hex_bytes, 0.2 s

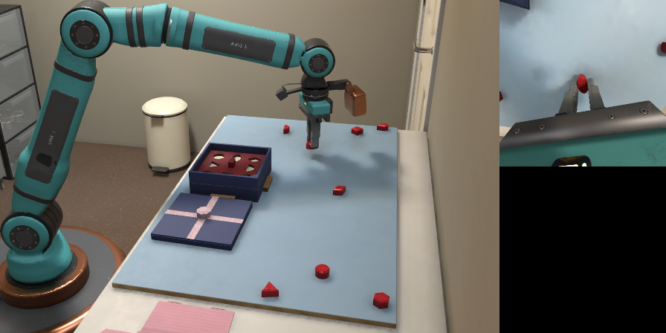R 158 639 1372, 0 100 0, -24 0 97, 19. Base. Camera 695, -1 46 89, 100 1 0

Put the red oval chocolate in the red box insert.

A137A36B6801801554D92800800800
